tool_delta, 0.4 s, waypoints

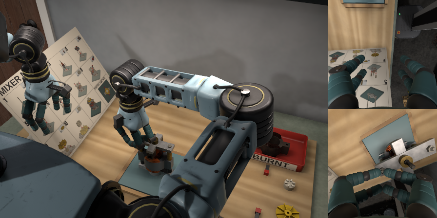R -89 637 625, 0 100 0, 65 0 -76, 4, tips 19 -10 110, 19 10 110, -19 8 109, -19 -8 109. L -314 565 653, 1 100 0, -39 1 -92, 74, tips 18 45 131, 19 -45 131, -19 -45 131, -19 45 131. Base. Camera 780, -1 64 77, 100 1 0

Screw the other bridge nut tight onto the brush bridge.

R502495501500500535496t500503498i500495496m500496497r500504497 L500500500500500500501t500500500i500500500m500500500 B500500500
